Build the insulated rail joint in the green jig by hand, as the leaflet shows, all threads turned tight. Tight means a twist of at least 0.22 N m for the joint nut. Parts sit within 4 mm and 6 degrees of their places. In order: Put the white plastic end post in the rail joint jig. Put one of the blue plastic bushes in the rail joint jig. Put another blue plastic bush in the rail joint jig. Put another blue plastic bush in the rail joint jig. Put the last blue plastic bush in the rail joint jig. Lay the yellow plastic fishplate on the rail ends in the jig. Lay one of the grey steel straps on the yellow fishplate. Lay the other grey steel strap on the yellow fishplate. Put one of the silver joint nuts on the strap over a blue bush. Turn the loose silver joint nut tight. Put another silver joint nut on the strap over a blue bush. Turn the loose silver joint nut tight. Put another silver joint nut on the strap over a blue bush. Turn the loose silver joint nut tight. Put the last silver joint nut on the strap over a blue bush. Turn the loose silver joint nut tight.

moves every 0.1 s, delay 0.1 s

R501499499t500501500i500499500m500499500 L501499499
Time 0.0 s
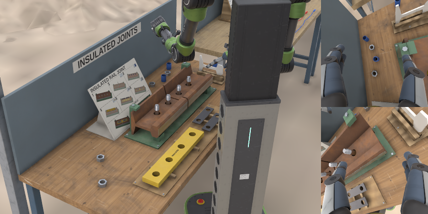C533 R585812844446579528578535551126t500425646i512574647m488574647e650761755 L520799875516576563564540435126t500575645i512426647m488426647e529753771

R507500501500501499500t500509500i500491500m500491500 L499499496500498499500
R517502503499503497500t500512500i500488500m500488500 L496499493499494498500
R531504506497505494500t500511499i500489499m500489499 L493499487499489496500
R543505508496507492500t500510499i500490499m500490499 L491498482498485495500
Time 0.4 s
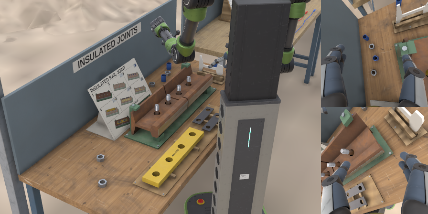C533 R589813845448581529580534549111t500435646i512563647m488563647e651761754 L519799874515576563568538437126t500575645i512426647m488426647e530754770

R552505509495509490500t500511500i500489500m500489500 L490498477497482493500
R558506507494511489500t500512500i500488500m500488500 L489497475497480492500
R561506505494512489500t500512500i500488500m500488500 L491497473497480491500
R562506502493512489500t500512500i500488500m500488500 L492496471497480491500
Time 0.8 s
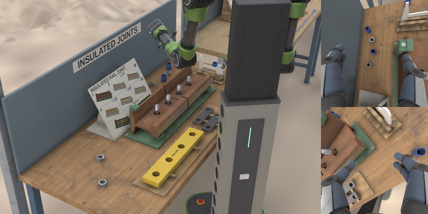C533 R608815848461588528589527537084t500448645i512550647m488550647e652761754 L515798866507578563583530453126t500575645i512426647m488426647e531756762

R562504499492513489500t500512500i500488500m500488500 L494495471496480491500
R563504496492513488500t500512500i500488500m500488500 L495495470496480490500
R562503493492514489500t500512500i500488500m500488500 L497494470496481489500
R562502490491514489500t500512500i500488500m500488500 L498493469496481489500
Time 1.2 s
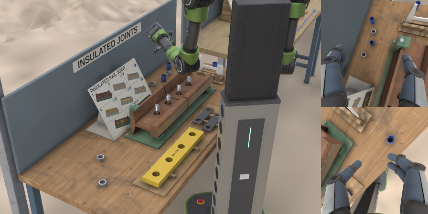C533 R631817848478594524596517521056t500463646i512536647m488536647e653761752 L512797856502580560595517474126t500575645i512426647m488426647e534759752

R558501487491514490500t500505500i500496500m500496500 L500491469496481488500
R553501486492513490500t500513497i500490498m500490498 L502491469496481488500
R543500486493510492500t500504500i500496500m500496500 L504490469496482487500
R532499489494508494500t500503500i500496500m500496500 L505489469496483487500
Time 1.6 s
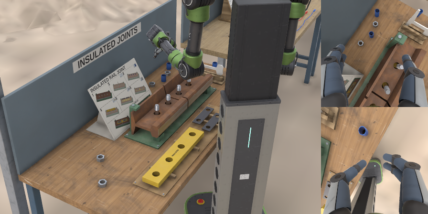C533 R651818843492598517600507503033t500476644i512525646m488525646e653761751 L512794845500583556600502497126t500575645i512426647m488426647e538761742

R519499492496505496500t500512497i500490498m500490498 L507488470496484487500
R509500496t500527488i500479493m500479493 L508488472496485488500
R503500498t500505499i500496499m500496499 L508489477497488489500
Rt500488505i500508503m500508503 L506491482498491492500
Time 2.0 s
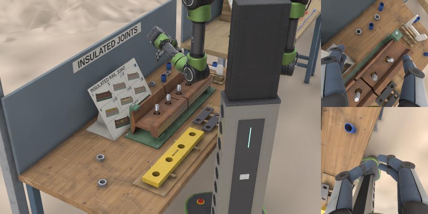C533 R658818841498599512600503497001t500493639i512511643m488511643e653761751 L515790834502586552598487518126t500575645i512426647m488426647e544761734

Rt500482507 L504494489499494495500
L502497494499497497500
hold
hold
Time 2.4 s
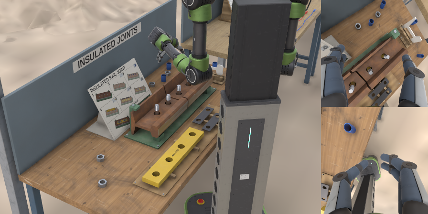C533 R658818841498599512600503497029t500477645i512522647m488522647e653761751 L516788831505586550595481525126t500575645i512426647m488426647e547761730

L500500499
hold
hold
hold
R500499498 L500499498
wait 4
B500498505
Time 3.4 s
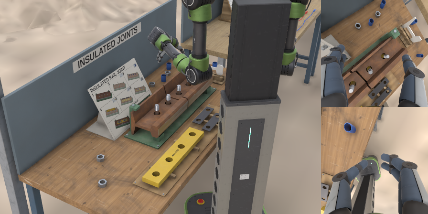C533 R658818841498599512600503497030t500476645i512523647m488523647e653761750 L516788830505586550595480525126t500575645i512426647m488426647e547761730

B500494512
B501489521
B501484528
L503499499 B501480536
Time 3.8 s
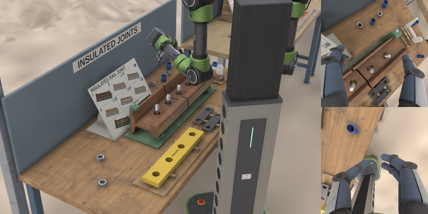C533 R656818843498599512600502500030t500476645i512523647m488523647e654761753 L514788828503586550594480528126t500575645i512426647m488426647e549761728

B501477543
B502474551
B503470557
B503467562
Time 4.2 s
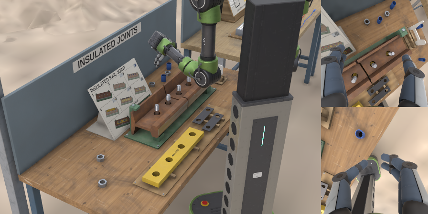C533 R650818851496599512599503513030t500476645i512523647m488523647e660761761 L512788818497586550590480540126t500575645i512426647m488426647e558761724

B503465567
B504463572
B504460576
B504458579
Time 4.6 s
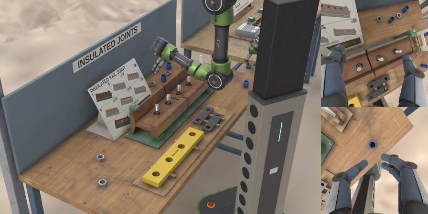C533 R638818862494599511595503532030t500476645i512523647m488523647e665761776 L509788802487586549580480557126t500575645i512426647m488426647e573761719

B505457581
B505457582
B505457583
B505457583
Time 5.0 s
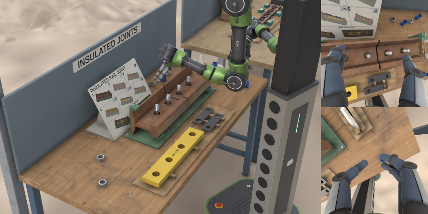C533 R621818872491599509584503554030t500476645i512523647m488523647e668761795 L510788782475586544564480574126t500575645i512426647m488426647e592761718

B505457582
B504458580
B504460577
B504462573
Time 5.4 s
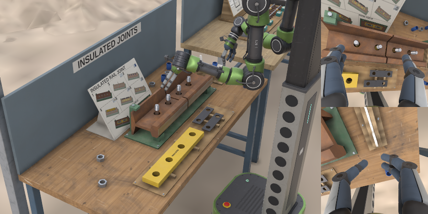C533 R601818878489599506568503573030t500476645i512523647m488523647e666761815 L516788764465586537543480588126t500575645i512426647m488426647e612761721

B503464569
B503466565
B503469559
B502472553
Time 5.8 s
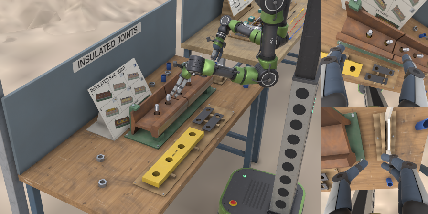C533 R583818879488599504551503586030t500476645i512523647m488523647e660761831 L525788749458586528524480595126t500575645i512426647m488426647e627761727

B502476546
B502480539
B501484532
B500487524
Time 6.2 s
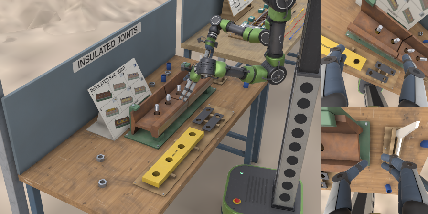C533 R571818877488599502538503592030t500476645i512523647m488523647e654761841 L532788740455586522510480598126t500575645i512426647m488426647e637761734

B500491516
B500496507
hold
hold
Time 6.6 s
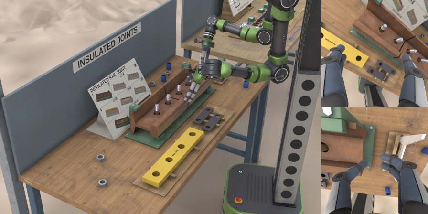C533 R567818876488599501533503594030t500476645i512523647m488523647e652761844 L535788737453586519505480598126t500575645i512426647m488426647e640761736

hold
hold
hold
hold
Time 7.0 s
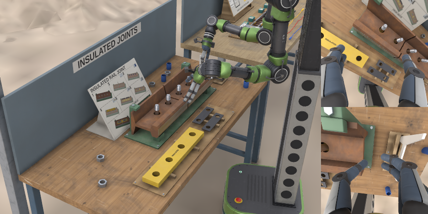C533 R567818876488599502533503594030t500476645i512523647m488523647e652761844 L535788737454586520505480598126t500575645i512426647m488426647e640761736

R509498509501503498500
R517498519502506495500
R528498530503509492500
R535501536504512490500
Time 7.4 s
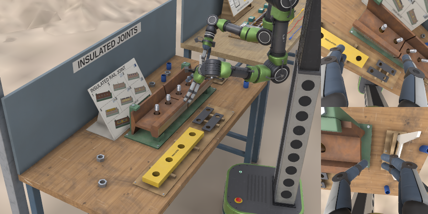C533 R570817879490599503536501593030t500476645i512523647m488523647e652761844 L535788737454586520505480598126t500575645i512426647m488426647e640761736

R537509537504512490500
R534518532503511490500
R523523520502507493500
R511522510
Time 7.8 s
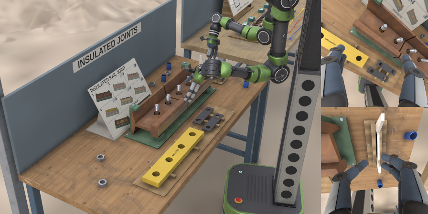C533 R582820891503600507548492587030t500476645i512523647m488523647e653761844 L535788737453586520505480598126t500575645i512426647m488426647e640761736

R504515502501501499500
hold
R501502499
hold
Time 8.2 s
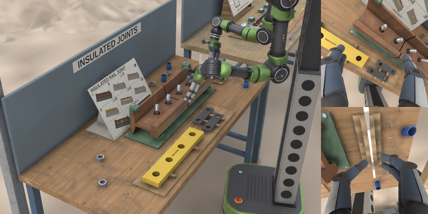C533 R585827894506599508551490585030t500476645i512523647m488523647e652761844 L535788737454586520505480598126t500575645i512426647m488426647e640761736

hold
R499506499499500501500
R498513498499501502500t500504500i500495500m500495500
R498519498t500505500
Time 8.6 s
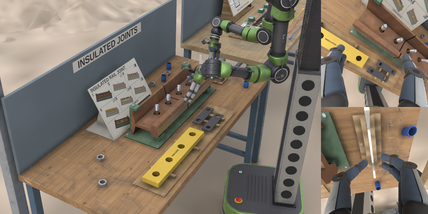C533 R585827894506600508551490585030t500476645i512523647m488523647e652761844 L535788737453586520505480598126t500575645i512426647m488426647e640761736

R500522498t500505500i500495500m500495500
R500521499t500503499i500497499m500497499
R501517499t500502500i500498500m500498500
R501510500t500501500i500499500m500499500
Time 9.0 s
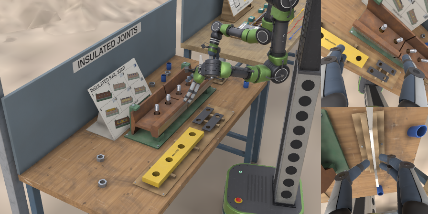C533 R584835893505600507552491585020t500481645i512518647m488518647e652761845 L535788737454586520505480598126t500575645i512426647m488426647e640761736

hold
hold
Rt500504500i500496500m500496500
Ri500495500m500495500
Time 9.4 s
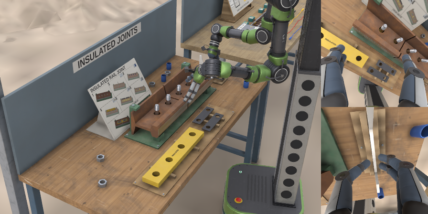C533 R584838893505600507552491585018t500482645i512517647m488517647e651761845 L535788737453586520505480598126t500575645i512426647m488426647e640761736

Rt500505500i500495500m500495500
Rt500505500i500495500m500495500
Rt500505500i500495500m500495500
Rt500505500i500495500m500495500
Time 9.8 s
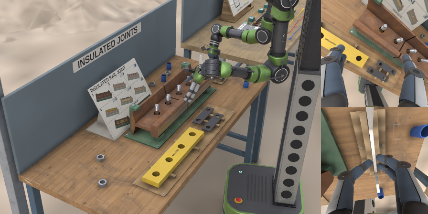C533 R584838893504600507552491585007t500487645i512512647m488512647e651761845 L535788737454586520505480598126t500575645i512426647m488426647e640761736

Rt500499500i500494500m500497500
Rt500503498i500497498m500497498
Rt500508496i500495497m500494497
Rt500513494i500494496m500493496
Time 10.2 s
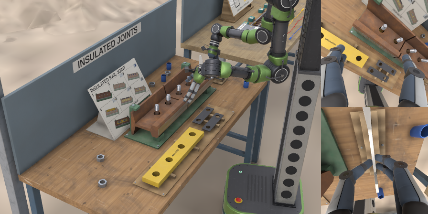C533 R584837893504600507552491585003t500488646i512508647m488509647e651761845 L535788737453586520505480598126t500575645i512426647m488426647e640761736

Rt500511495m500493497
Rt500510496i500493497
Ri500492497
hold
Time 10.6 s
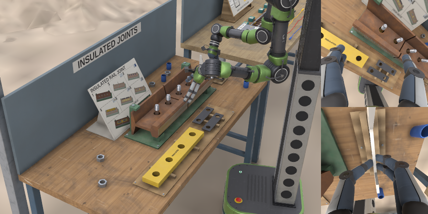C533 R584838893505600507552491585001t500490645i512509646m488509646e651761845 L535788737454586520505480598126t500575645i512426647m488426647e640761736

hold
R500488500
R500474500
R500457500
R498447500500500501500
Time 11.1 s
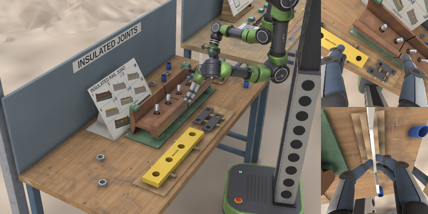C533 R584834893504600507552491585001t500490645i512509646m488509646e652761845 L535788737454586520505480598126t500575645i512426647m488426647e640761736

R490441499502501502500
R480440497503503502500
R469446489504503501500
R460454481503503501500
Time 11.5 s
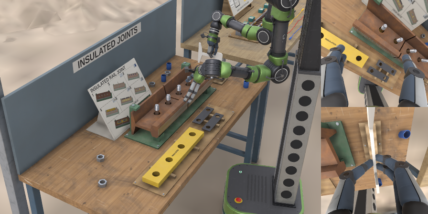C533 R581814893502600509553491584001t500490645i512509646m488509646e652761844 L535788737453586520505480598126t500575645i512426647m488426647e640761736

R453464472503502500500
R451472465
R452479459
R454484455500500500500
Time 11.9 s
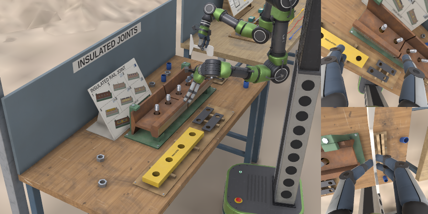C533 R565800885503599513556487582001t500490645i512509646m488509646e645760848 L535788737454586520505480598126t500575645i512426647m488426647e640761736

R456488451
R459490448499500500500
R462492445
R465493443499499500500
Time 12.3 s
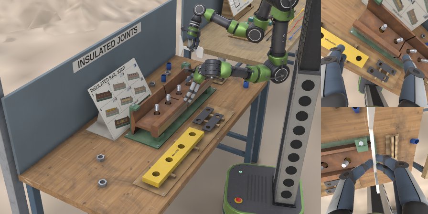C533 R548795867504599514556486582001t500490645i512509646m488509646e635759848 L535788737454586520505480598126t500575645i512426647m488426647e640761736

R469495441499499500500
R472496440498499500500
R475496438498499500500
R478497437498499500500
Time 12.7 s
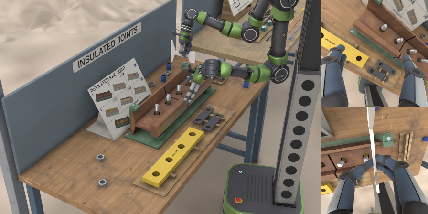C533 R536793846505599513555487583001t500490645i512509646m488509646e626757845 L535788737454586520505480598126t500575645i512426647m488426647e640761736

R482499436498498500500
R485500435
R488501434498498501500
R491503435498498500500
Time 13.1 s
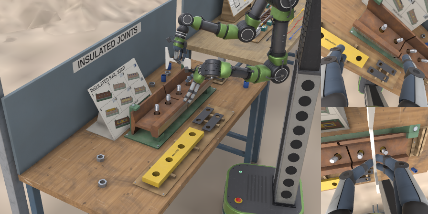C533 R528793823505599511553488584001t500490645i512509646m488509646e619754839 L535788737454586520505480598126t500575645i512426647m488426647e640761736

R495506439498498500500
R498510446
R500514463
R501516480499499501500
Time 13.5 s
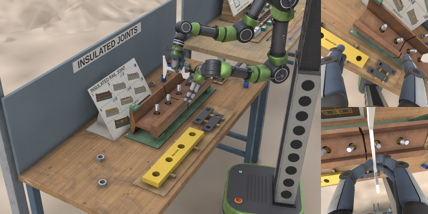C533 R525795801505599510551489585001t500490645i512509646m488509646e614751832 L535788737454586520505480598126t500575645i512426647m488426647e640761736

R501512493
R502506499
hold
hold
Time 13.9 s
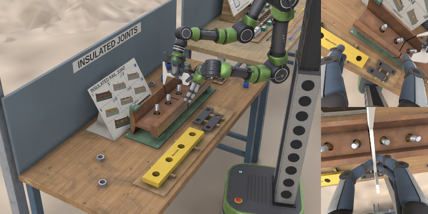C533 R525800795505599509551490586001t500490645i512509646m488509646e614751830 L535788737454586520505480598126t500575645i512426647m488426647e640761736

R501499501
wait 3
R501499502
hold
hold
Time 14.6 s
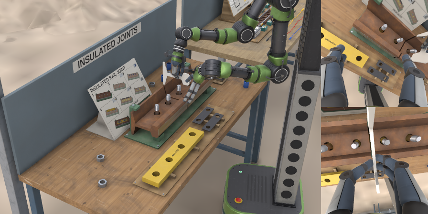C533 R525800795504599509551490586001t500490645i512509646m488509646e614751830 L535788737454586520505480598126t500575645i512426647m488426647e640761736

hold
R500501500
R499503499501500501500
R499505499502500501500
R500507500
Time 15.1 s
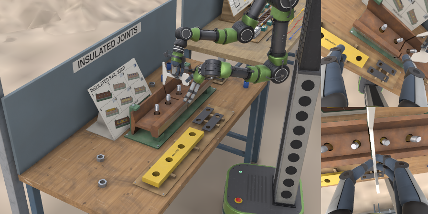C533 R525801795504599509551490586001t500490645i512509646m488509646e614751830 L535788737454586520505480598126t500575645i512426647m488426647e640761736

R500508500501500501500
R501509500
R501509500
R502508501
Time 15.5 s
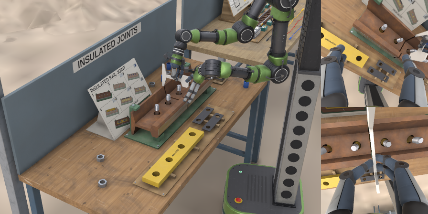C533 R524804795503599511551489585001t500490645i512509646m488509646e614751830 L535788737454586520505480598126t500575645i512426647m488426647e640761736

R501505501
R501502501
hold
hold
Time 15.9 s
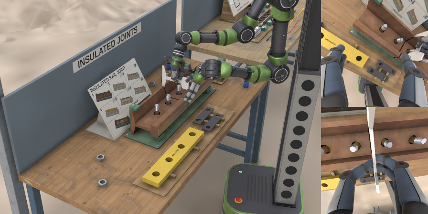C533 R524806795503599511551489585001t500490645i512509646m488509646e614751830 L535788737454586520505480598126t500575645i512426647m488426647e640761736

R502507501
R502515501
R502524501
R501527500
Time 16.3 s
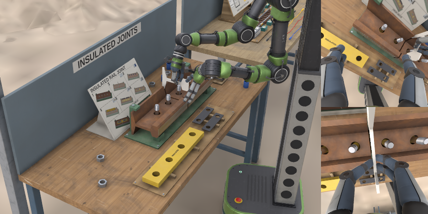C533 R524810795503599511551489585001t500490645i512509646m488509646e614751830 L535788737454586520505480598126t500575645i512426647m488426647e640761736

R501525501
R501519501500500501500
R502514501t500509497i500491496
R502511500
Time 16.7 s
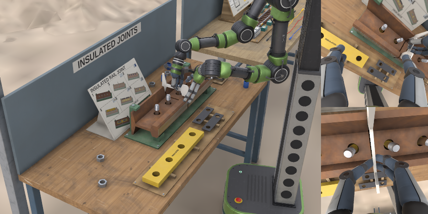C533 R524818795503599511551489585001t500490645i512509646m488509646e614751829 L535788737454586520505480598126t500575645i512426647m488426647e640761736

R502509500
R501508500
hold
R502504501
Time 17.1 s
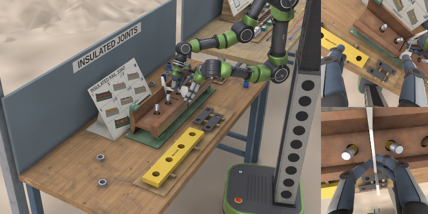C533 R524822795503599511551489585001t500490645i512509646m488509646e614750829 L535788737453586520505480598126t500575645i512426647m488426647e640761736

hold
hold
R501508501500500502500
R502516501501500503500
R502522500501500503500
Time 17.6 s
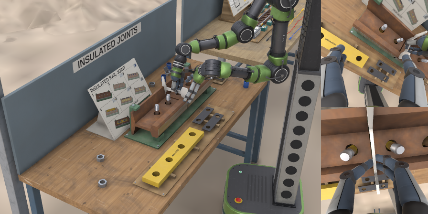C533 R524823795502599511551490585001t500490645i512509646m488509646e614751829 L535788737454586520505480598126t500575645i512426647m488426647e640761736

R502522500501500503500
R501519500501500503500
R501515501t500507497i500493497m500494498
R501508501500500501500t500502499i500498499m500498499
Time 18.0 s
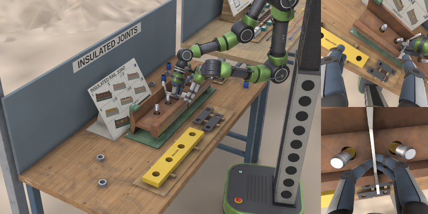C533 R524831795499599512551490585001t500490645i512509646m488509646e614750829 L535788737454586520505480598126t500575645i512426647m488426647e640761736

R501503501t500499500i500501500m500501500
Rt500497500i500502500m500502500
Rt500496501i500503500m500503500
Rt500494501i500503500m500504500
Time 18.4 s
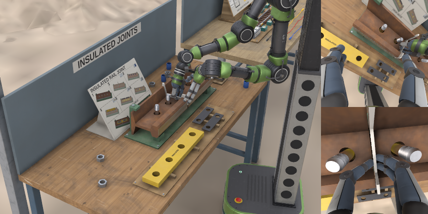C533 R524833795498599512551491585004t500490645i512511647m488511647e613750829 L535788737453586520505480598126t500575645i512426647m488426647e640761736

hold
Rt500494501
Rt500494501
Rt500494501
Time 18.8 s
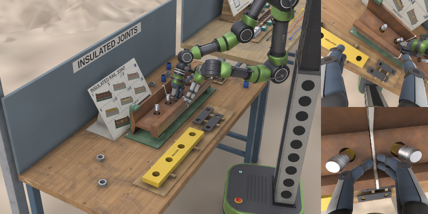C533 R524833795498599512551491585009t500488644i512514647m488514647e613750829 L535788737454586520505480598126t500575645i512426647m488426647e640761736

Rt500494502
Rt500494502
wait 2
R502490501
R502477501t500490502i500505500m500504500
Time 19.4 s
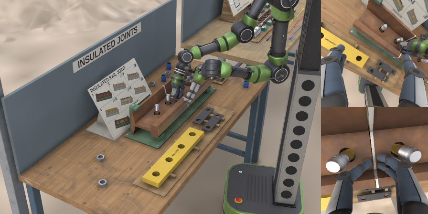C533 R524833795498599512551491585013t500484645i512514647m488515647e613750829 L535788737453586520505480598126t500575645i512426647m488426647e640761736

R501460502t500485501i500513500m500513500
R501451506500501500500t500483500i500520500m500519500
R501456524500503500500t500488499
R501468544501505499500
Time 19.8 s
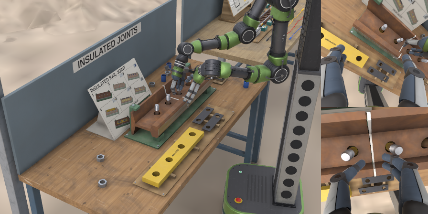C533 R524819796497599512552491585044t500467646i512528647m488528647e617752830 L535788737454586520505480598126t500575645i512426647m488426647e640761736

R502480559501507499500
R504486565501508499500
R508489566501508499500
R511490565501508500500
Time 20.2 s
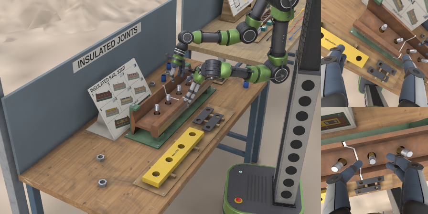C533 R525812817499599513559490580054t500464645i512535647m488534647e621754836 L535788737454586520505480598126t500575645i512426647m488426647e640761736

R514490563501507500500
R517492563502507500500
R520492562502507500500
R523493561502507500500
